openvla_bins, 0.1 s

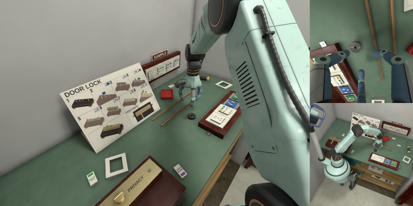R 191 -15 750, 6 84 54, 4 -55 84, 65, tips 0 -40 146, 35 21 146, -35 20 146. Base. Camera 547, -6 -80 -60

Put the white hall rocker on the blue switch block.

128 128 128 128 128 128 118 128 128 128 128 128 128 128 128 128 128 126 128
